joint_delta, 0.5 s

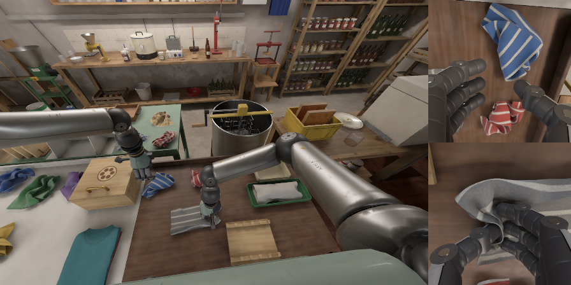R joints 72 12 -113 100 -65 -23 81, 368 -17 24, 0 1 -100, -10 100 1, 0, tips 0 -7 142, 23 6 145, 0 11 146, -23 6 144. L joints 103 41 -122 100 -65 6 -33, 531 258 190, -1 0 -100, 100 0 -1, 32, tips 0 26 145, 23 -24 147, 0 -24 147, -23 -24 147. Torso joints 853. Base. Camera 136 -8 780, 68 -8 -73, -11 -99 0

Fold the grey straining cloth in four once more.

R551478516542446536584499t500507497i500499500m500494498r500499500 L500500500500500500500499t500500500i500500500m500500500r500500500 B500500500
